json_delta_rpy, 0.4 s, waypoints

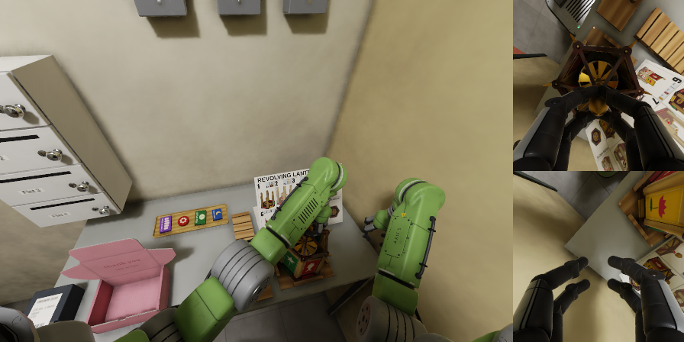R 461 -410 224, 12 -6 -99, 49 87 0, 26, tips 18 -21 147, 18 21 147, -18 20 146, -18 -21 146. L 479 -176 245, 0 0 -100, 67 74 0, 0, tips 19 5 146, 18 -6 146, -18 -5 146, -18 5 145. Base. Camera 117 -1 834, 74 2 -67, 2 -100 0

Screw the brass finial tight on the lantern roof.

{"right": {"position": {"x": 0.1, "y": 0.0, "z": -0.1}, "thumb": {"thumb_x": 0.0, "thumb_y": -0.2, "thumb_z": 0.0}, "index": {"index_x": 0.0, "index_y": -0.4, "index_z": 0.0}, "middle": {"middle_x": 0.0, "middle_y": -0.4, "middle_z": 0.0}, "ring": {"ring_x": 0.0, "ring_y": 0.4, "ring_z": -0.1}}, "left": {"position": {"x": 0.1, "y": -0.1, "z": 0.2}, "rotation": {"roll": -0.4, "pitch": -0.1, "yaw": -48.8}, "thumb": {"thumb_x": -0.4, "thumb_y": -12.0, "thumb_z": -6.4}, "index": {"index_x": 0.0, "index_y": 17.9, "index_z": -9.2}, "middle": {"middle_x": 0.0, "middle_y": 17.5, "middle_z": -9.2}, "ring": {"ring_x": 0.0, "ring_y": -17.5, "ring_z": -9.3}}, "base": {"forward": 0.2, "left": -0.1, "turn_left": 0.0}}
